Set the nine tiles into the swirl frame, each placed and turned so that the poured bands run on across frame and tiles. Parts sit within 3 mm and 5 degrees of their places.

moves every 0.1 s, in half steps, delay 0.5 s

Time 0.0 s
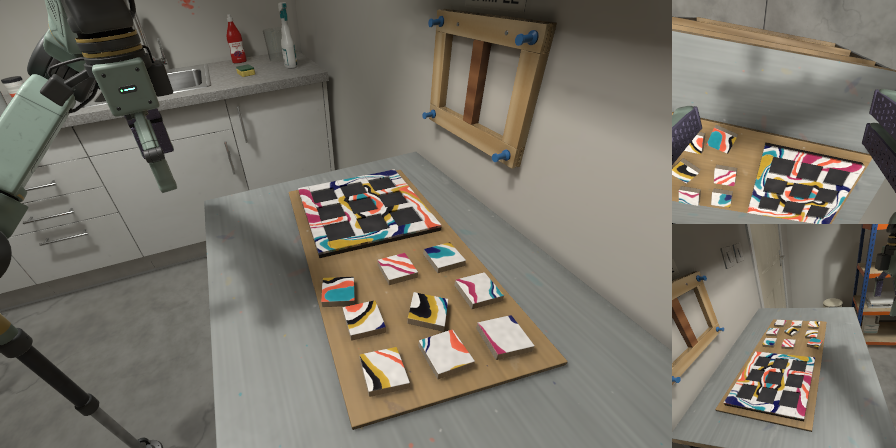C537 R436552356500600500453500588120e378526415

hold
B504498497
B515494490
B529487481
B541482473
B549479468
B551478467
B548478468
B540482473
B530487480
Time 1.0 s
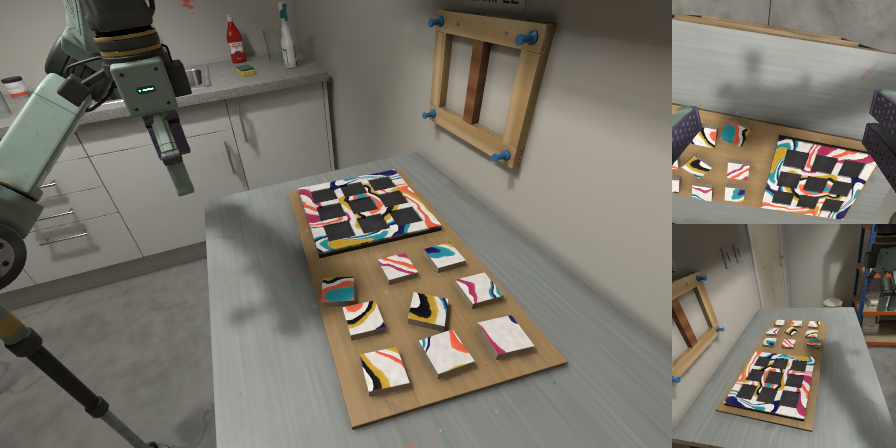C537 R450552349500600500458500591120e395526412

B515493490
hold
hold
hold
hold
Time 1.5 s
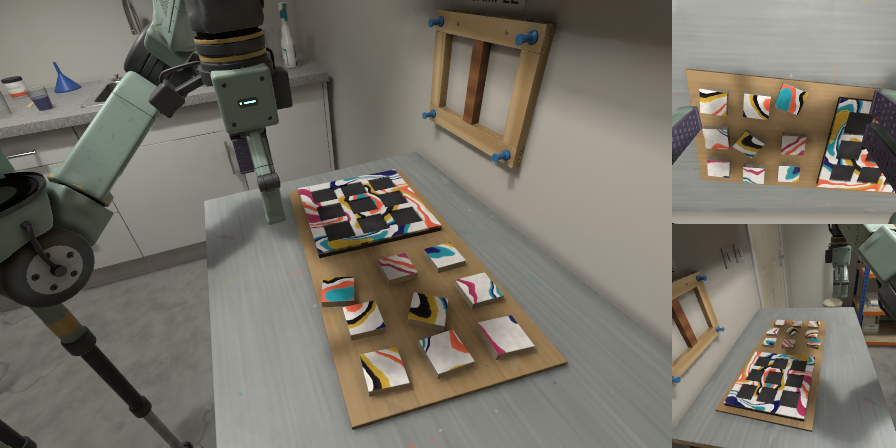C537 R479552334500600500468500595120e431526402

hold
hold
R515508510500500500460
R535520522500502500460
R556534536500502500460
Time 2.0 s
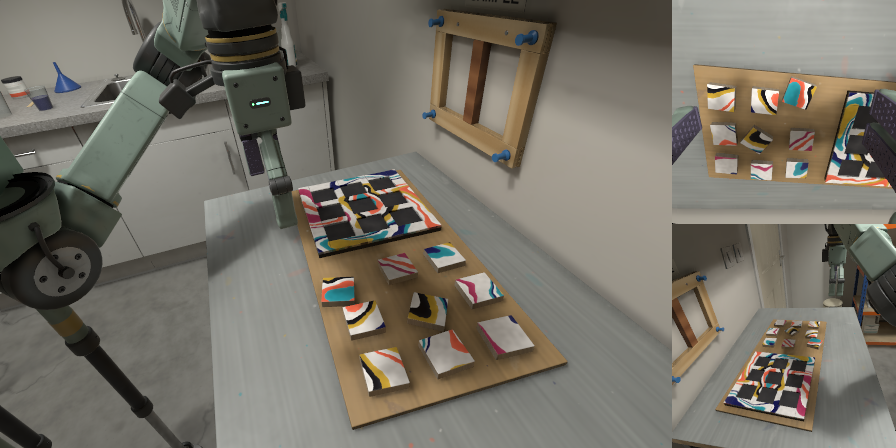C537 R479552333500600500468500595120e432526401

R572544544500502500460
R576550550500502500466
R576554550
R578560549502502498500e521534504
R576564548502504498500e521536504
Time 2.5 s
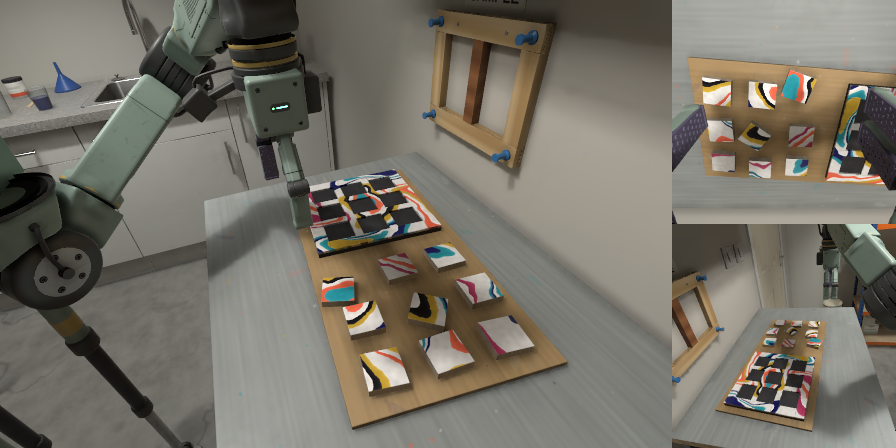C537 R487556338500600500469500595106e434530402

R572570544e521538504
R565574541500502498500
R552578534
R537574524
R521558512
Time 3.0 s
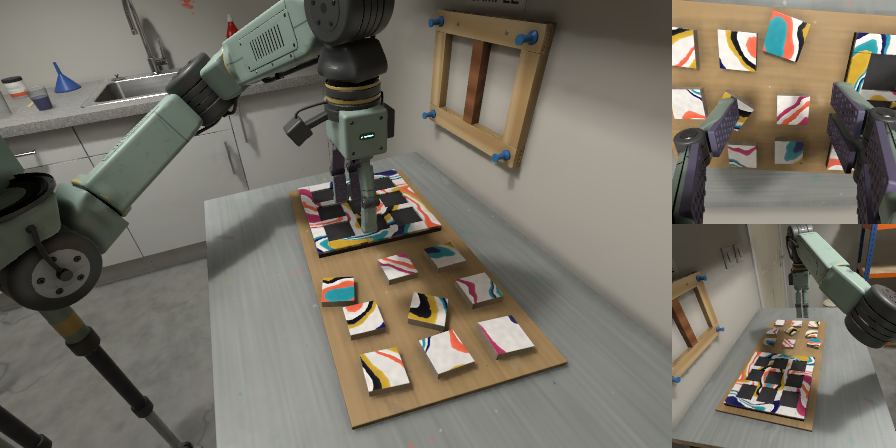C537 R508572351499600500472500596072e441541404

R511538505
R502518502
R500506500
hold
R500500500
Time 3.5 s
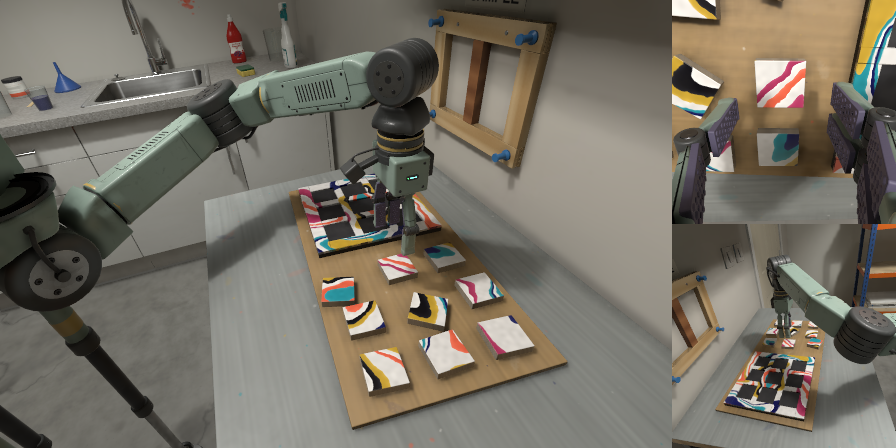C537 R520591359499600500473500596072e445551405

R500502500
R498510498
R497522494
R497532492
R497536492
R498532496
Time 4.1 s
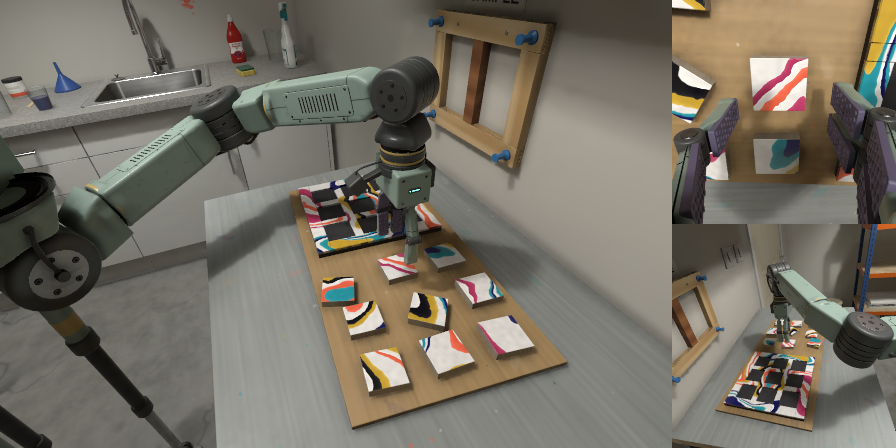C537 R520594359500600500473500596072e445552405

R500526498500502500500
R500520500
R500514500
hold
hold
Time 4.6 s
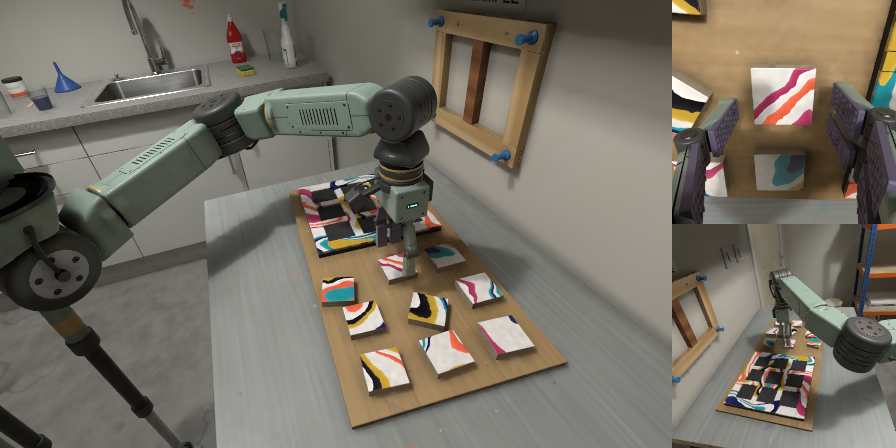C537 R520601357500600500473500596072e445556406

hold
R500500500500500500460
R500500500500500500460
R500500500500500500460
R500500500500500500460
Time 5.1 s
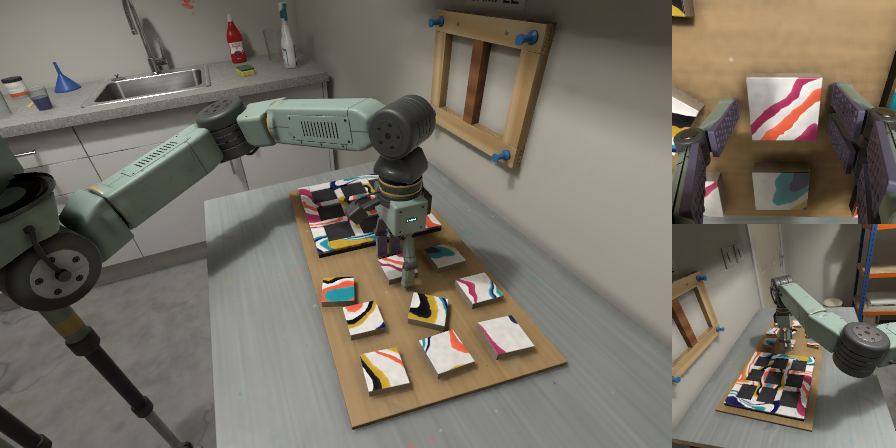C537 R520605357500600500473500596072e445558407

R500500500500500500460
R500500500500500500490
R500500500500500500490
R500500500500500500490
R500488500
R500468500500498500500
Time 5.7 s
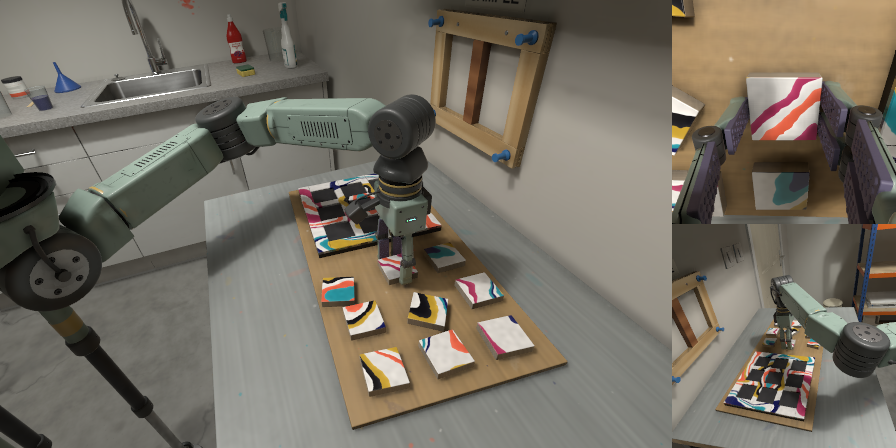C537 R520605357500600500473500596054e445558407

R493454511500478500500
R481452528500446500500
R473460541500422500500
R471472544500414500500
R471482546500410500500
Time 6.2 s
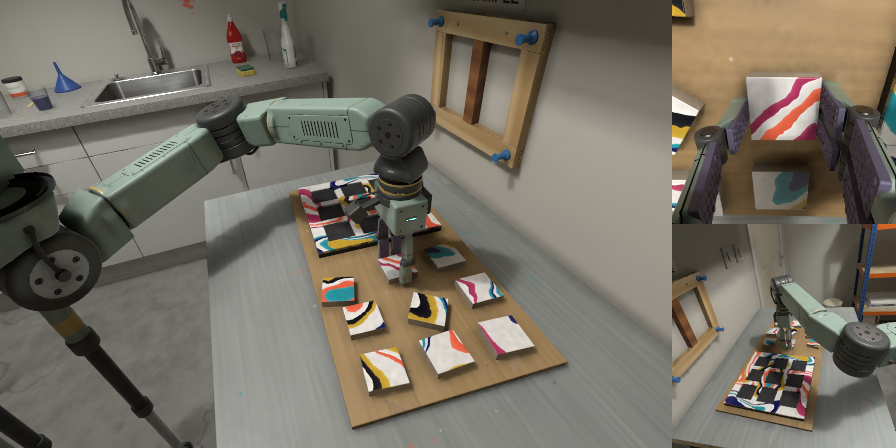C537 R520603357500600500473500596053e445556406

R469488546500410500500
R469490546500410500500
R469492546500408502500
R471494546500408502500
R471496546500410500500
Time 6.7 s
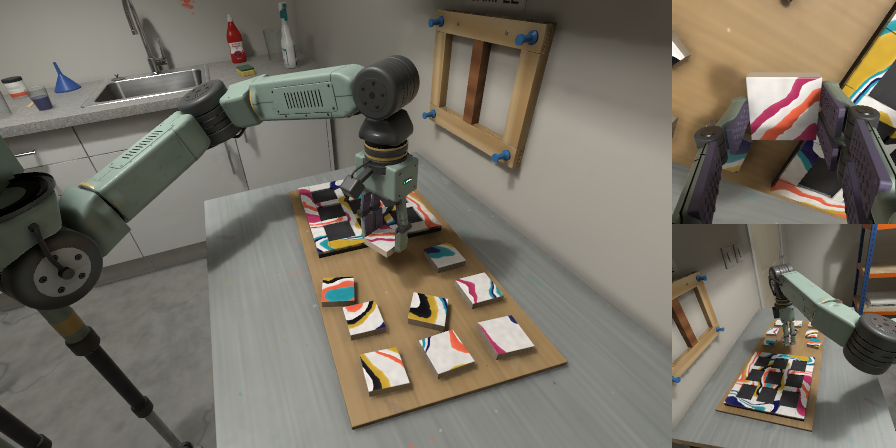C537 R514593366500600500423500563053e435548411

R471496546500412500500
R471498546500412500500
R471500544500412500500e457494511
R469500544500410500500e459504513
R471502544500412500500e459496509
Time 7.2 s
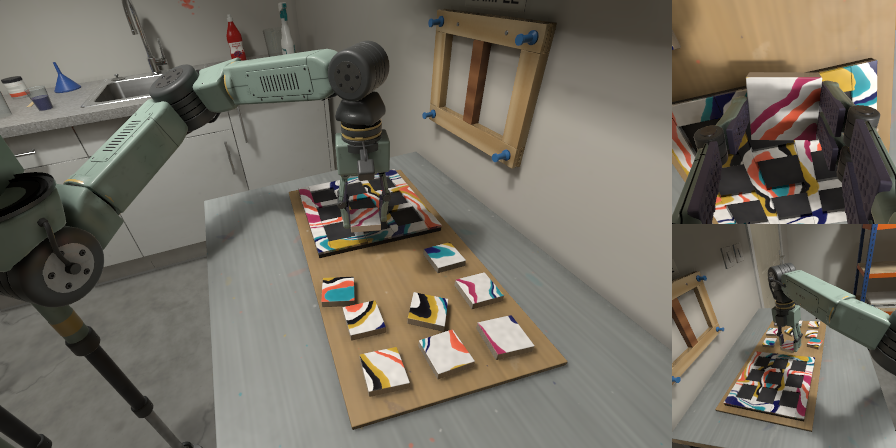C537 R506591379500600500402500482053e422542415

R471502546500412502500e458488505
R471504544500416502500e465508510
R474508539500424500500e469512510
R479510531500436500500e472502505
R486508522502456500500
